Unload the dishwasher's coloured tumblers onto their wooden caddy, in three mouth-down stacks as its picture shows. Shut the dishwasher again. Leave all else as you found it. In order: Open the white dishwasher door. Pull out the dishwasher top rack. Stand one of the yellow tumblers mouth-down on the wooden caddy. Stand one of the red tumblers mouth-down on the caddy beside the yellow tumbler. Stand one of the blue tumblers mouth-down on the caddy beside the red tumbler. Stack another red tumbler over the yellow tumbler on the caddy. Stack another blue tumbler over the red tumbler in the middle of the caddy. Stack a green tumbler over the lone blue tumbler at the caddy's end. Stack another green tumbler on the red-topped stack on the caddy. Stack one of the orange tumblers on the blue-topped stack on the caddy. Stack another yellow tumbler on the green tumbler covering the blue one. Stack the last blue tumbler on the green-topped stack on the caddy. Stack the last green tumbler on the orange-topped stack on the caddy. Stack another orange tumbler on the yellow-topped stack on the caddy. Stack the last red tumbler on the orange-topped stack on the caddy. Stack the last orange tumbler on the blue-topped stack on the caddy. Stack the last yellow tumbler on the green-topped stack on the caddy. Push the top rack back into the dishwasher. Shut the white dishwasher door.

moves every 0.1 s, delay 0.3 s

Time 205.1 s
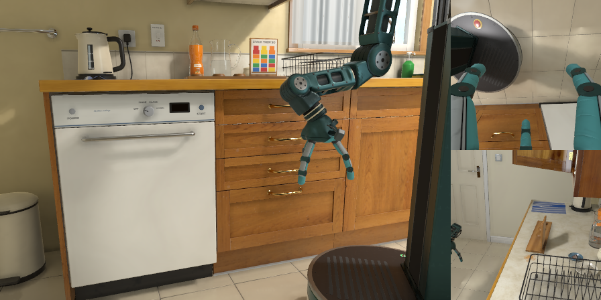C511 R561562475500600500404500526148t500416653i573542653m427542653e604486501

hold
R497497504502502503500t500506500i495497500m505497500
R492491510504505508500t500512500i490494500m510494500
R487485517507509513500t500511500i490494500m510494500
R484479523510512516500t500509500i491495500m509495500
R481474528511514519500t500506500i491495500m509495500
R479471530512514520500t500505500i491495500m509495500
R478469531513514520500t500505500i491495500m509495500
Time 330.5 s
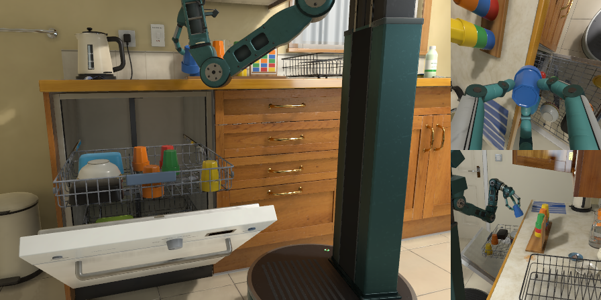C511 R468470563492586550495550413044t500470652i527515652m475515652e491491517

R521463546502507503500
R522463545501506503500
R523462544500506502500
R522464546498505499500
R522467548496503496500
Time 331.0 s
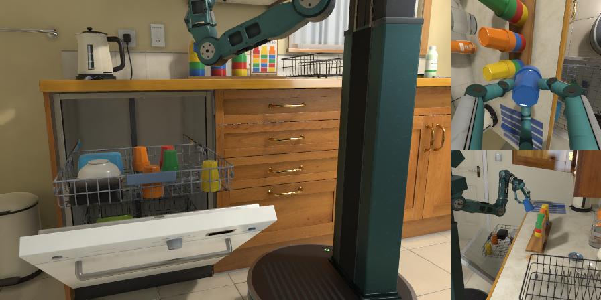C511 R479449591496585553474550417044t500470652i527515652m475515652e490473539

R525472550492502494500
R529477551489501493500
R536482548486500495500
R541486542483499498500
R542495531482499501500
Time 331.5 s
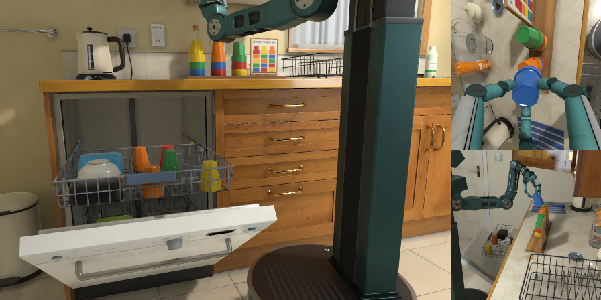C511 R492431616503589546469545416044t500470652i527515652m475515652e499451561

R539505520484499503500
R526516510489499502500
R513522504495500501500
R503518501
R500507500500500500500i487491495
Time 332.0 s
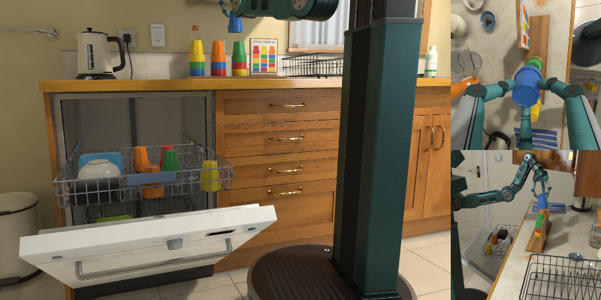C511 R513427634505598518471519406044t500470652i527515652m475515652e521430576

Ri487491495
Ri487491495
Ri487491495
Ri487491495
R499504499i487491495
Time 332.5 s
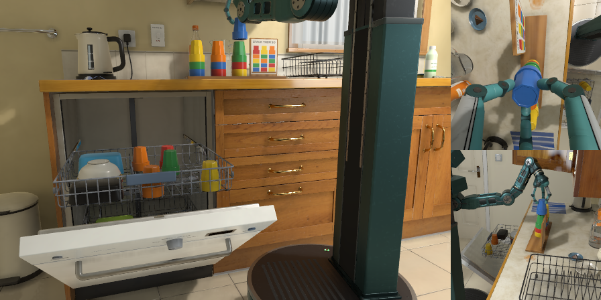C511 R516433635504599513471514405044t500470652i527515652m475515652e524434579

R498513498i487491495
R497521498i487491495
R498524499t500509497i487491495
R499525500i487491495
R500524500i487491495
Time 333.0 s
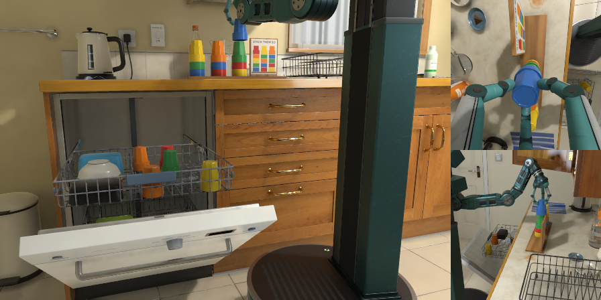C511 R516436635504599513471514405044t500470652i527515652m475515652e524437579

R500519500i488491495
R500514499i488491495
R500509499i488491495
Ri488491495
Ri488491495
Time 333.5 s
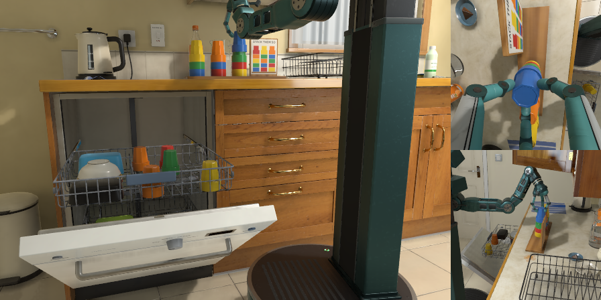C511 R515448635504599513471514405044t500470652i527515652m475515652e523449579

Ri488491495
Ri488491495
Ri488491495
Rt500507498i491493497m510494496
R500499500t500502499i497498499m504498499
R500498500t500499500i501500500m499500500
Rt500499500i501501500m499501500
R500497500t500498500i501501500m498501500
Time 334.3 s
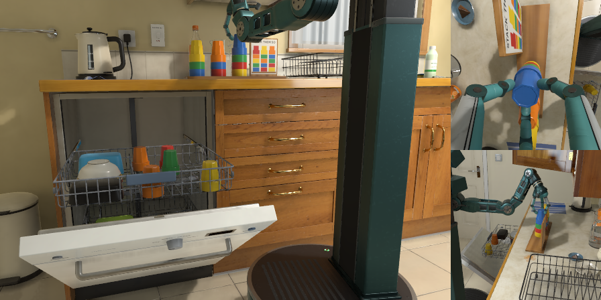C511 R515450634504599513471514405044t500470652i527516652m475515652e523452579

R500489499502500499500t500498500i502501500m498501500
R499480499505500498500t500494500i505503500m494503500
R494474496509501497500t500490500i508505500m490505500
R487474492511502497500
R477487484513503498500
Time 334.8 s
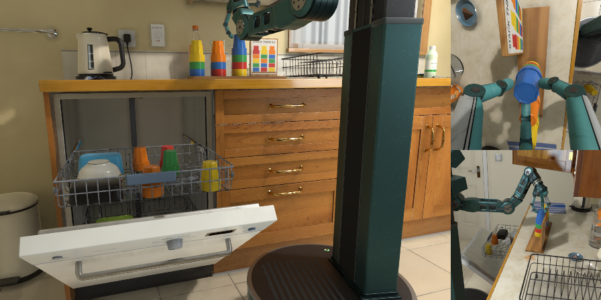C511 R515447634505599515471516406050t500467652i529517652m472516652e523450579

R469502476514502499500
R464517466514501501500
R465526458511499502500
R468531453508497502500
R472532452506496502500
